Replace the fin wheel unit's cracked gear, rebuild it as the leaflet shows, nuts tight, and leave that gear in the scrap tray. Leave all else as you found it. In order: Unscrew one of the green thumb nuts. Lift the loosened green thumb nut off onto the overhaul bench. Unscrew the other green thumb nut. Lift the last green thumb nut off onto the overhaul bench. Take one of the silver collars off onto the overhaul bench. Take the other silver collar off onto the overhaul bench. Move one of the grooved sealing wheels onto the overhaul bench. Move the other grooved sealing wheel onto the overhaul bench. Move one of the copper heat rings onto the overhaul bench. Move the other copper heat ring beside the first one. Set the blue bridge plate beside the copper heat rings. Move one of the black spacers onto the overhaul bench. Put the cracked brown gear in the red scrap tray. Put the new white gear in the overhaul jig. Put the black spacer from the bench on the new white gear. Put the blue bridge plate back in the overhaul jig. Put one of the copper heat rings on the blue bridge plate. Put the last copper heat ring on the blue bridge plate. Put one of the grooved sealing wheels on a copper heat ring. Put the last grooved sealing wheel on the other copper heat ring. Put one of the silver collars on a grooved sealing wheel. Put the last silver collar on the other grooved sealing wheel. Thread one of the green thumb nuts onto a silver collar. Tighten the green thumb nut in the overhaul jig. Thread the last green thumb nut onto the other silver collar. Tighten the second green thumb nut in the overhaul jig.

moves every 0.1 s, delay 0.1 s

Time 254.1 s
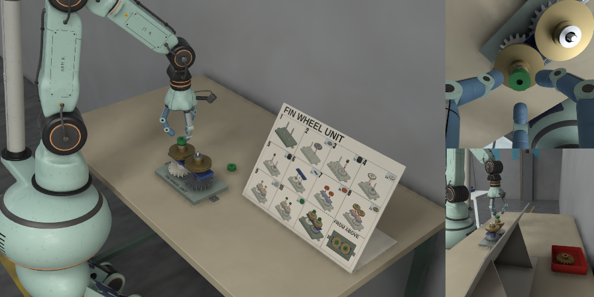C533 R473721617500600500452500412042t500471647i525514646m475515646e407609594

R534504507501445501500
R541511509500445500500
R543518509500445500500
R542523509501444500500i499501500
R539529508501444499500
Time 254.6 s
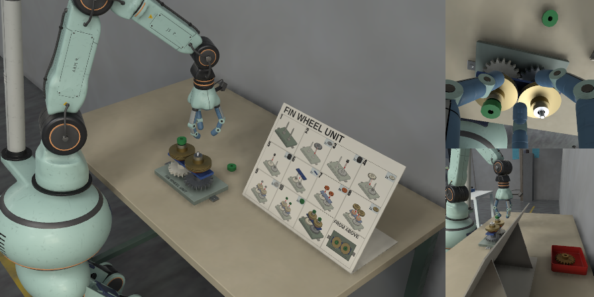C533 R494725621499600500555500417041t500472646i525514647m476515646e429615601

R535532507501445499500
R529535506501444499500
R523537505501444499500
R514534503501445499500
R507528501500447499500
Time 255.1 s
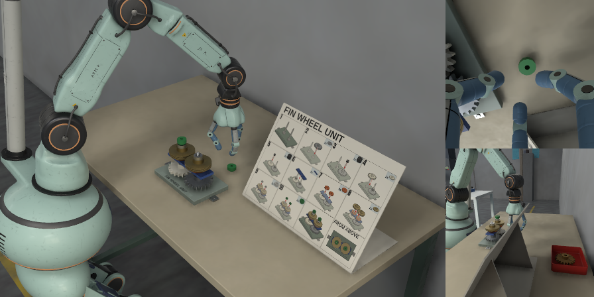C533 R509742624499600500600501495041t500472646i524515647m476514646e445625606

R503520500500455499500
R500514500500466500500
R499507500501481500500
hold
hold
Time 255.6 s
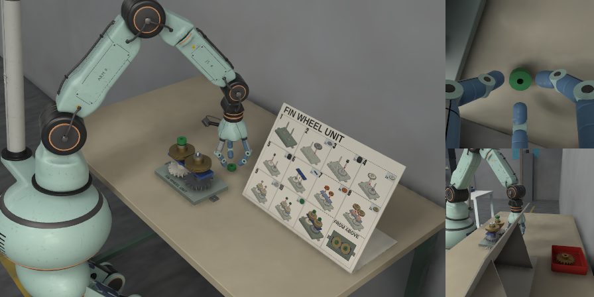C533 R511752624500600500579500562041t500472646i524515647m476514646e451630608

hold
R501508500t500505500i496497500m503498500
R501515500
R501515500t500505500i496497500m503498500
R500510500t500505500i496497500m503498500
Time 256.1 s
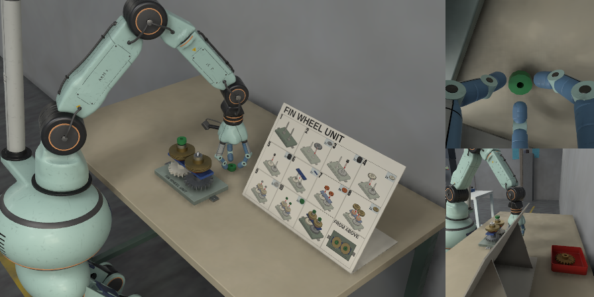C533 R511756624500600500578500562033t500476646i521512647m478513646e454632608

R500505500t500505500i496497500m503498500
Rt500505500i495497500m503498500
Rt500499500i500500499m504498500
Rt500501500i498499499m501499500
Rt500506497i493495496m505497497
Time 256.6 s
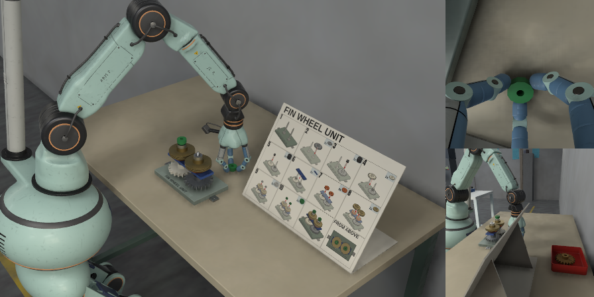C533 R511758624500600500578500562027t500479647i519511647m481511647e454633609

Rt500510496i488493495m508495496
hold
Rt500508497i490494496m508495496
R500497500
R500492500500498500500
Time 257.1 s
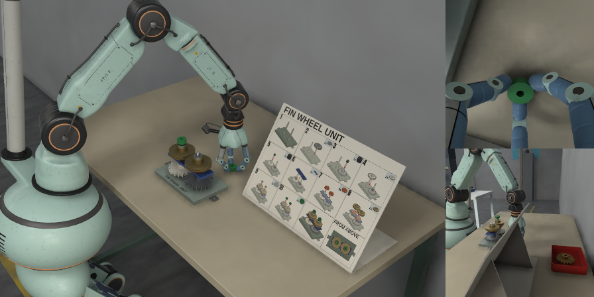C533 R511758624500600500578500562024t500481646i517510646m482511646e454633609

R500482500500488500500
R499473501500476500500
R493465501500464500500
R485459501500454500500i490493495m509495496
R475460499500450500500t500509496i488492494m510494495
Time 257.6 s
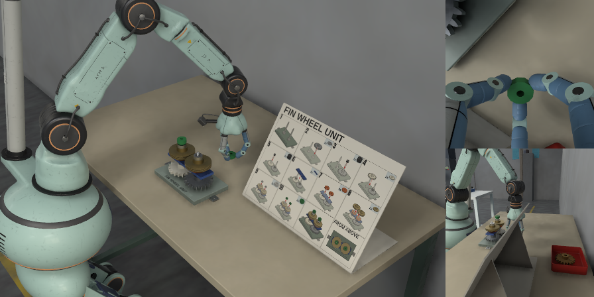C533 R509744625500600500546500589024t500481646i517510647m482511646e448627607

R466463496500449500500t500510495i487491493m512494494
R462468489500449501500t500511495i486491493m512493494
R463472481500449501500
R469478470500449501500
R477483463500449501500
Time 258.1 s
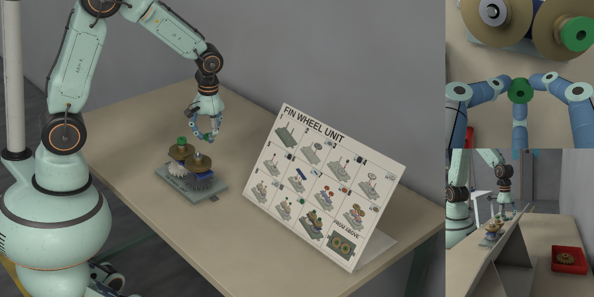C533 R491726618501600500454500589024t500481646i518510647m482511646e426614600

R487490464500449501500
R493495467500450500500
R498499476500459500500
R500501484499469500500
R500502492499483500500
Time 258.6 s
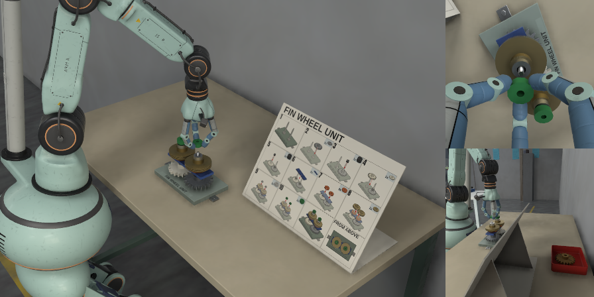C533 R485723601500600500402500519024t500481646i518510647m482511646e415610595

R500501498
R500500500500499500500t500507497i490493495m508495497
hold
hold
R500503500
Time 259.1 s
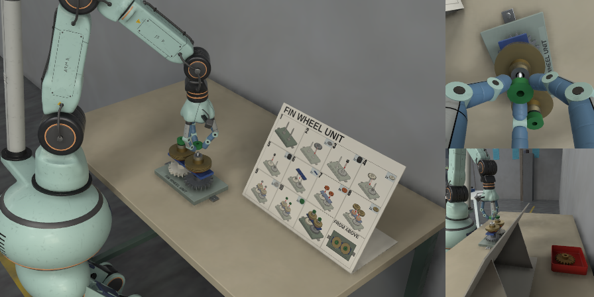C533 R485723601500600500401500514024t500481646i518510647m482511646e415610595

R501507501
R501509501
R500509500
R499508499
R500506500
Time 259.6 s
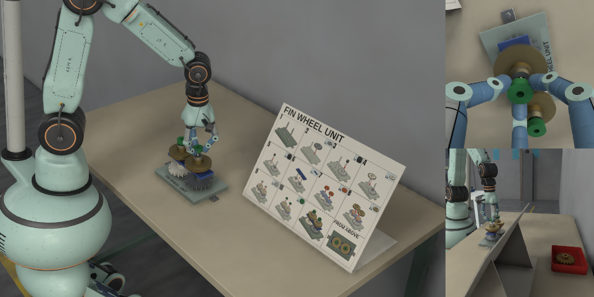C533 R486726601500600500401500514024t500481646i517510646m482511646e418611595

R500506500t500509496i489493495m511494495
Rt500510496i488492495m512494494
Rt500511496i488492494m513493494
hold
hold
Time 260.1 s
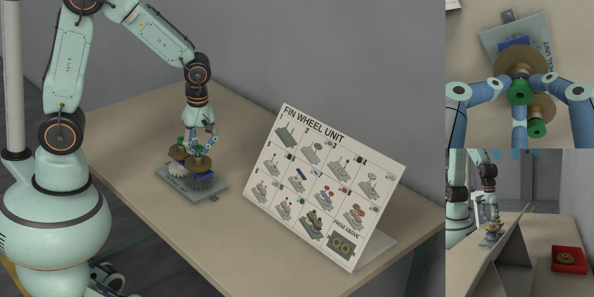C533 R486727601500600500401500514023t500481646i517510646m482510645e418611595

R500503500
R501501501
R500501501
hold
R499502500
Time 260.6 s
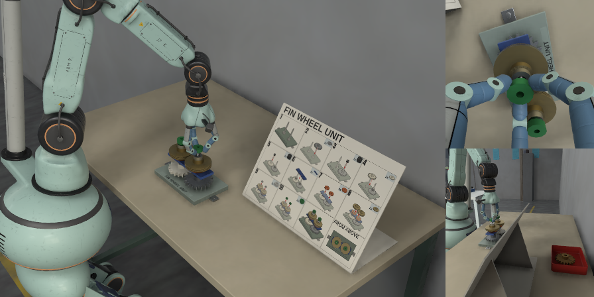C533 R486726601500600500401500514024t500481646i517510646m482510646e418611595

R499502499
hold
R499502499
R500502498
hold
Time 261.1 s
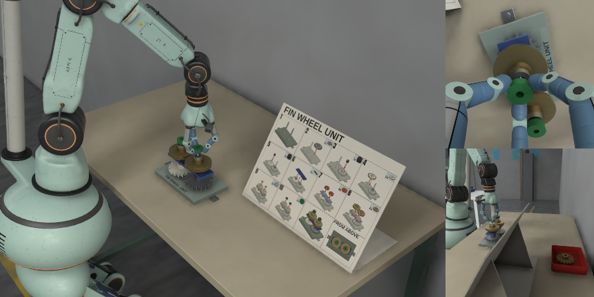C533 R486726601500600500401500514023t500481646i517509646m482510646e418611595

R501501500
R502500501t500508497i491494497m508495497
R501500502
hold
R500499501i489493495m508494496
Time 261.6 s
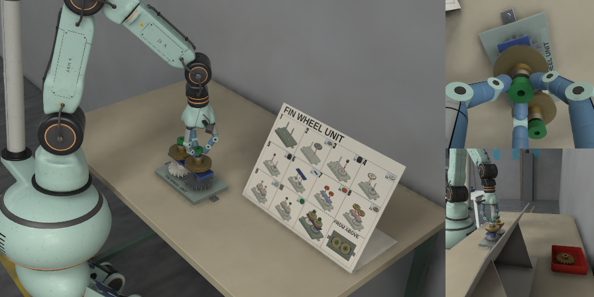C533 R486727601500600500401500514024t500481646i519510647m483511646e418611595

R499500500t500509496i487493494m509493495
R499502500t500510495i485492493m510492494
R500504500t500511495
Rt500508496i490495495m506494496
Rt500509496i489494495m508494496
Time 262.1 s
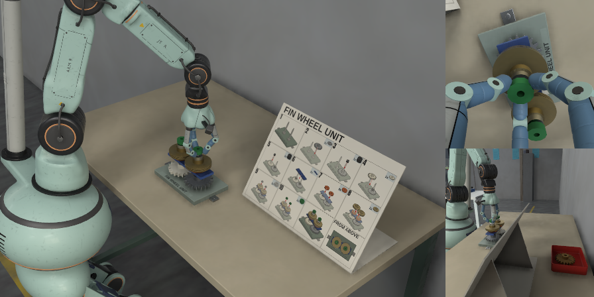C533 R486728601500600500401500514024t500481646i518510647m482511645e419611595

Rt500510496i487493494m509493495
Rt500511495i486492493m511492494
R500502501500502501500
R500502501500510500500
R500501501500521500500m510492495
R500501501500537500500
R500502501499551500500
R500501501499558500500i485494493
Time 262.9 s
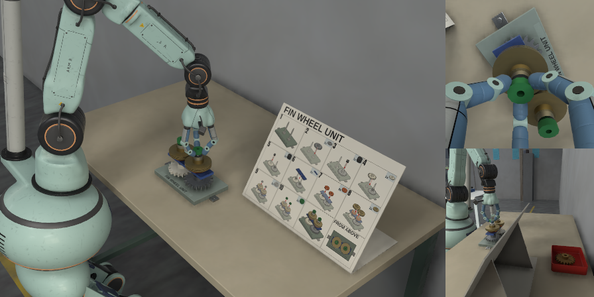C533 R486728601500600500410500544024t500481646i518509646m483511645e419611595

R500501501500559500500
R500502501500560500500
R500501501500559500500
R500501501500559500500
R500501501500560500500
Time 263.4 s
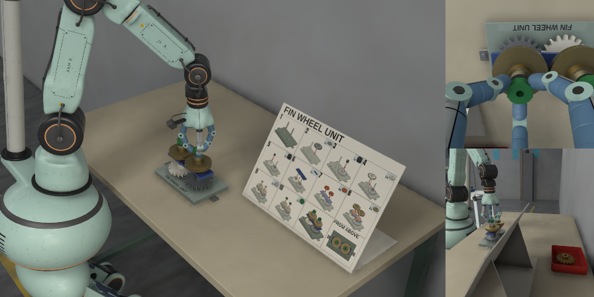C533 R485728601500600499496501600024t500481646i518509646m482510645e419611595

R501501501500560500500
R501501501500560500500
R501501501500560500500
R501501500500560500500
R501501500499560500500
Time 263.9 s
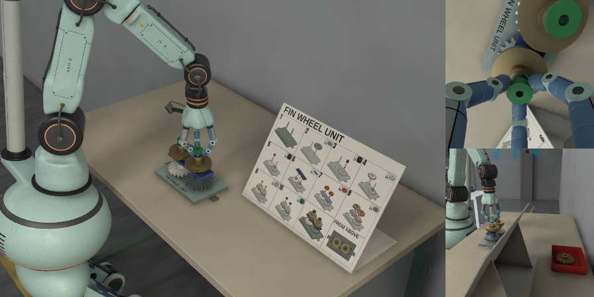C533 R485728601500600500587500549024t500481646i517509646m482510645e419611595

R501501500499560500500
R501501500500559500500
R500501500500560500500
R500501500499560500500
R500501500499559500500
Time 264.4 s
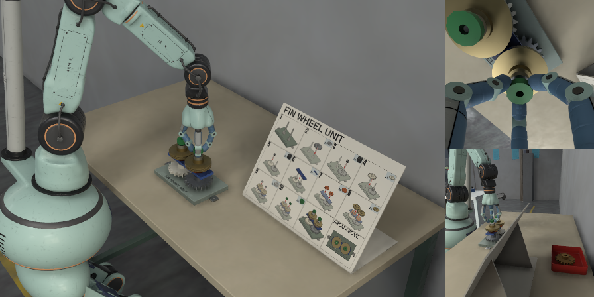C533 R485728601500600500583500444024t500481646i517510646m482510646e419611595

R500501500500559500500i487493494
R500501499500559500500
R500501499499558500500
R500501500499559500500
R499501500499559500500
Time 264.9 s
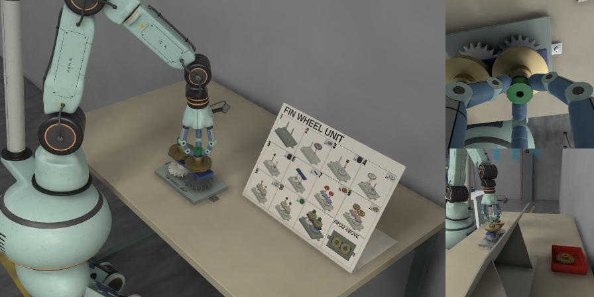C533 R486728601500600500488500401024t500481646i517510646m482510646e419611595

R499501500499559500500
R499501500500558500500
R499501500500555500500
R499501500500535500500
hold
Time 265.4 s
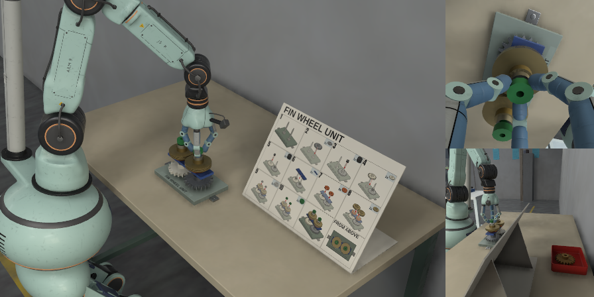C533 R486728601500600500407500463024t500481646i517509646m482510646e419611595

R499501500500502501500
hold
hold
R499501501500498500500t500509497i490494496m508494496
R499501501500494500500t500503499i497498499m503498499
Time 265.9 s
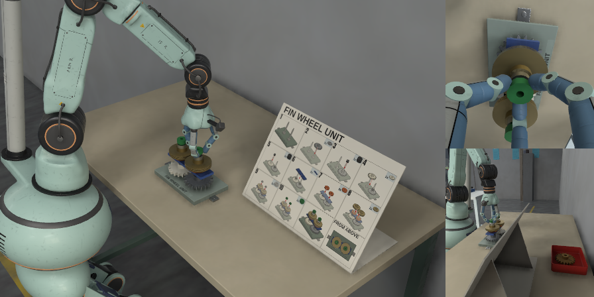C533 R486728601500600500403500474024t500481646i517509646m482510646e419611595

R499501500500484500500t500499500i501500500m499501500
R499501500500471500500t500497500i503501500m497502500
R499501500500457500500t500495500i504502500m496503500
R500500500500447500500t500494500i505503500m495504501
R500500500501443500500t500495500i504503500m497502501
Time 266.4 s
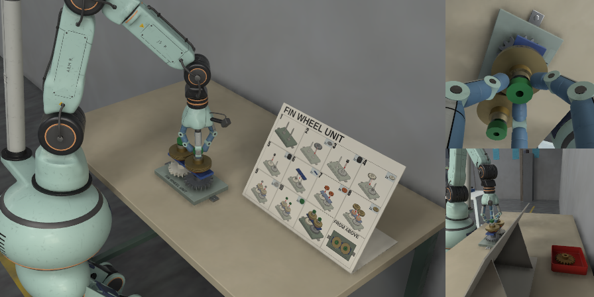C533 R485728601500600500422500438030t500477647i520511647m479512646e419611595

R500500500501443500500i502502500
R500500500500442500500t500499500
R500499500500442500500
R500499500500442500500
R500500500501442500500
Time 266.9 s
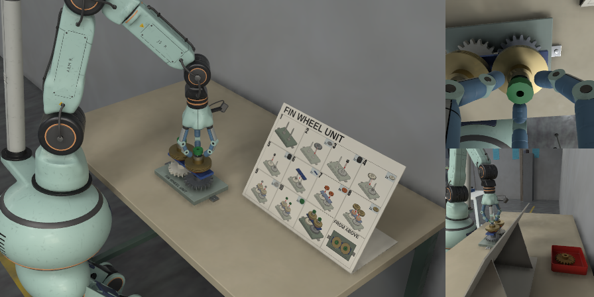C533 R485728601500600500517500401039t500472647i524514647m476514647e419611595

R500500500501443500500
R500500500500442500500
R500500500500442500500
R500500500500443501500
R500499500500442500500
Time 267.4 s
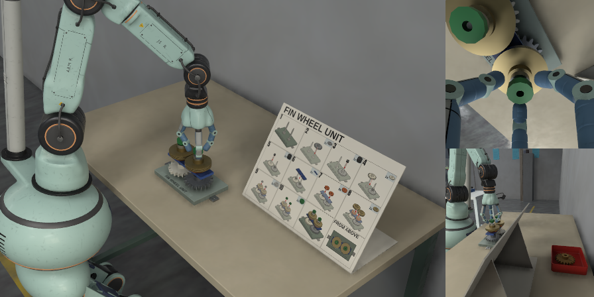C533 R485728601500600500595500469039t500472647i524514647m476514647e418611595

R501499500501443500500
R500500500501442500500
R500500500500443500500
R500500500500442500500
R500500500500442500500
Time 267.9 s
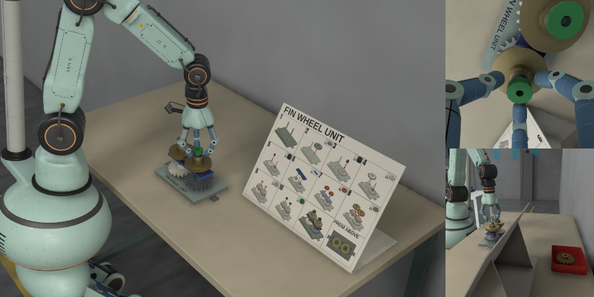C533 R485728601500600500573500569039t500472647i524514647m476514647e418611595

R500500500500442500500
R500499500500442500500
R500499500501442500500
R500500500501443500500
R500500500500442500500
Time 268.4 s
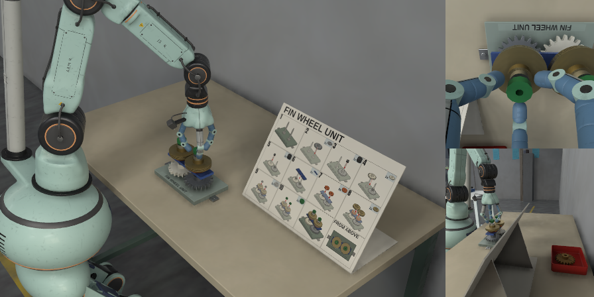C533 R485727601500600500473500596039t500472647i524514647m476514647e418611595

R500500500500442500500
R500500500500442500500
R500500500500447500500
R500500500500467500500
R500500500500488500500
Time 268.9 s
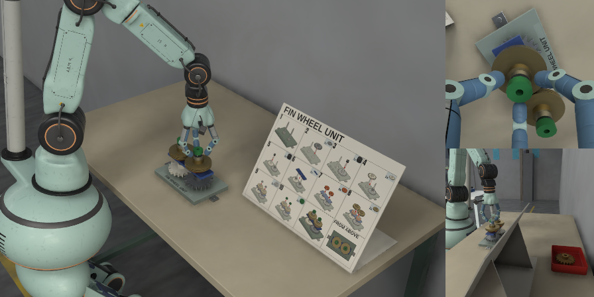C533 R485727601500600500403500524039t500472647i524514647m476514647e418611595

hold
hold
R500500500501500500500t500505500i496497500m504497500
R500500500501499500500
Rt500505500i495498500m505497500
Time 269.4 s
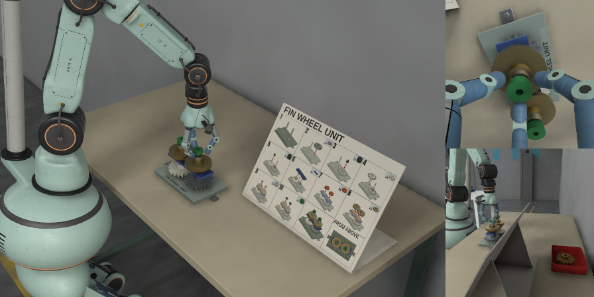C533 R485727601500600500401500514035t500475647i522512647m478512647e418611595

Rt500505500i495498500m505498500
R500500500500501500500t500505500i495498500m505498500
Rt500501500i495497500m505497500
Rt500504498i495497497m505497497
R500500500500501500500t500508496i490494494m510494494
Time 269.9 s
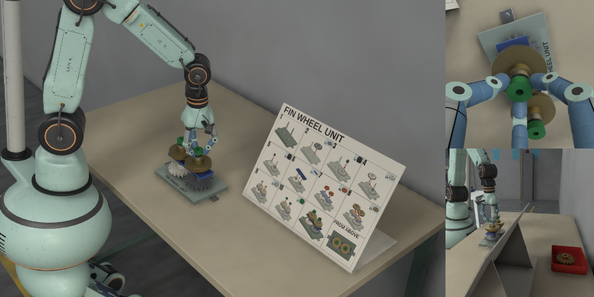C533 R485727601500600500401500514026t500478647i518510648m482510648e418611595

R501500500500509500500t500512495i486492492m514492492
R500500500500521500500
R500499500499538500500
R500499500499551500500
R500500500500557500500
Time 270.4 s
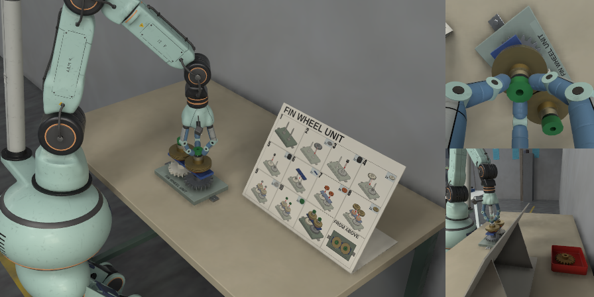C533 R485727601500600500415500553024t500480646i517510646m483510646e418611595

R500499500500559500500
R500499500499559500500
R500499500499559501500
R500499500500559500500
R500500500500559500500
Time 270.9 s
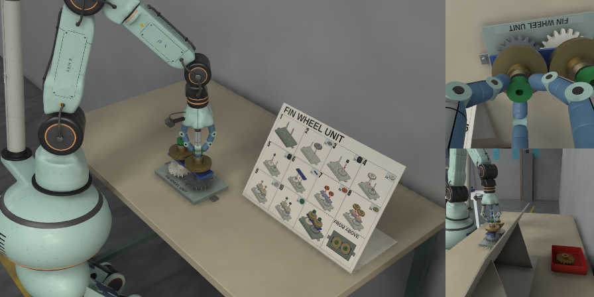C533 R485727601500600500508500600024t500480646i517510646m483510646e418611595

R500499500500559500500i486493493m512491493
R500499500500558500500
R500499500499558500500
R500499500499559501500
R500499500500559500500
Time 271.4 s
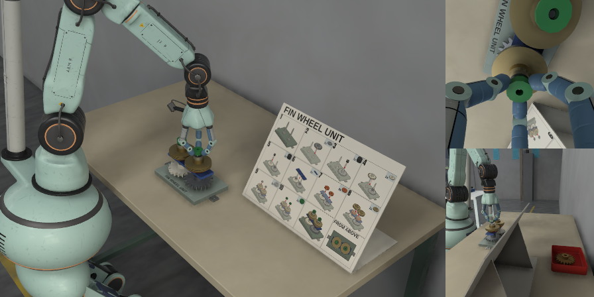C533 R486728601500600500592500539024t500480647i517510646m483510646e418611595

R500499500500559500500
R499499500500559500500
R500500500500559500500
R500499501499559500500
R500499501499559500500
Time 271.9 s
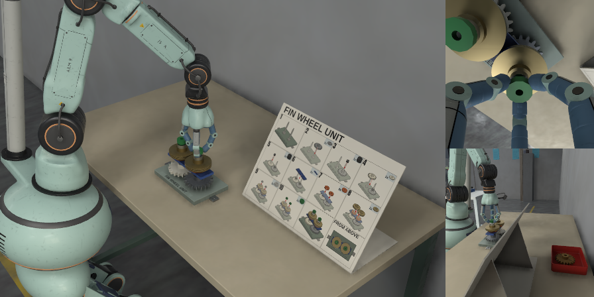C533 R485728601500600500576500435024t500480647i517510646m483510646e419611595

R500499500500558500500
R500499500500559500500
R500499500499559500500
R500499500499558500500
R500499500500558500500
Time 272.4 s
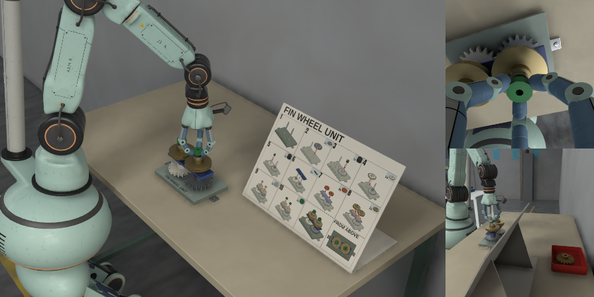C533 R485728601500600500477500403024t500480646i517510646m483510646e419611595

R500499500500559500500
R500499500499559500500
R500499500499555500500
R500499500500534500500
R500499500500513500500
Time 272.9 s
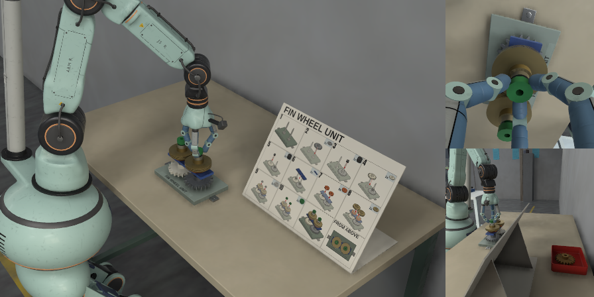C533 R485728601500600500405500469024t500480646i517510646m483510646e418611595

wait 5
R500498500
hold
hold
R500498500500499500500t500508496i490495495m509493495
R500498500500495500500t500503499i496498499m503498499
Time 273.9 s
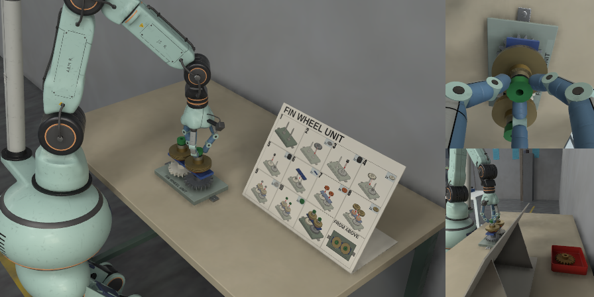C533 R485728601500600500404500473024t500480646i517510646m483510646e418611595

R500498500500485500500t500499500i501500500m499501500
R500498500500472500500t500497500i503501500m498502500
R500499500500458500500t500495500i505502500m496503500
R500500500501448500500t500494500i506503500m495504500
R500500500501444500500i504502500m496503500
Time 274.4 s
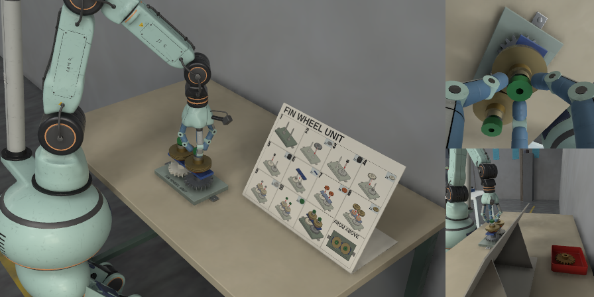C533 R485727601500600500436500423035t500474647i522513647m478513647e418611595

R500500500500442500500t500498500m498501500
R500500500500442500500
R500500500501442500500
R500500500501443500500
R500500500500443500500
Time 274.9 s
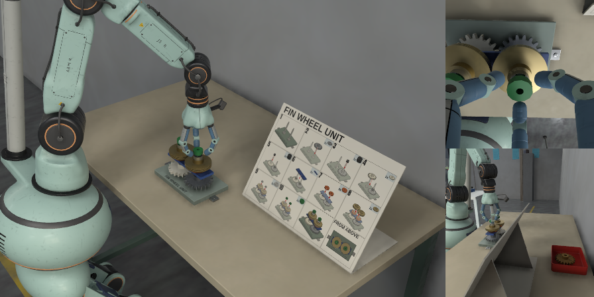C533 R485727601500600500528500404039t500472647i524514647m476514647e418611595

R500500500500442500500
R500500500501442500500
R500500500501443500500
R500500500500443500500
R500500500500442500500
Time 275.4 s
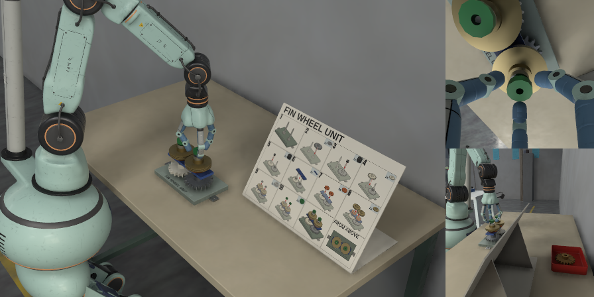C533 R485727601500600500598500479039t500472647i524514647m476514647e418611595

R500500500501442500500
R500500500501443500500
R500500500500443500500
R500500500500443500500
R500500500500443500500
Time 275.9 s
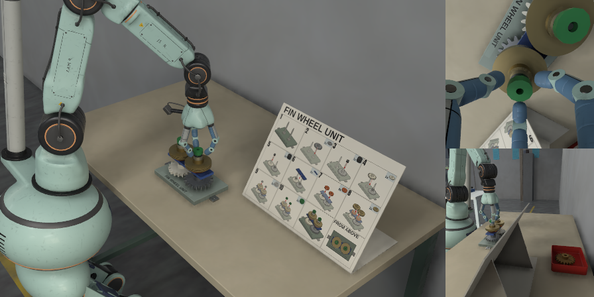C533 R485727601500600500565500576039t500472647i524514647m476514647e418611595

R500500500501442500500
R500500500501441500500
R500500500500442500500
R500500500500442500500
R500500500501443500500
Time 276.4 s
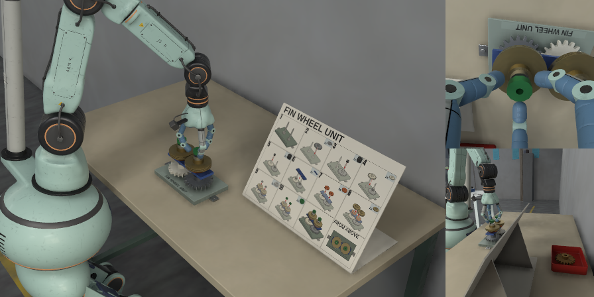C533 R485727601500600500463500593039t500472647i524514647m476514647e418611595

R500500500501443500500
R500500500500443499500
R500500500500446499500
R500500500500466500500
hold
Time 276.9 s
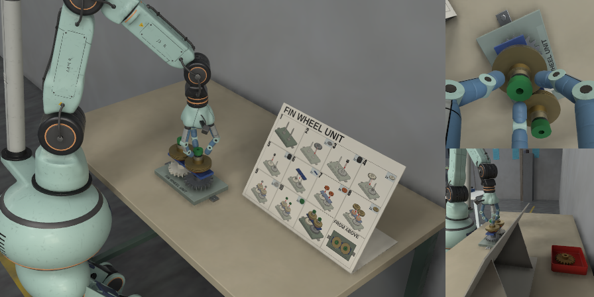C533 R485727601500600500402500518039t500472647i524514647m476514647e418611595

R500500500500498500500
R500500500
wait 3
R500501500
hold
hold
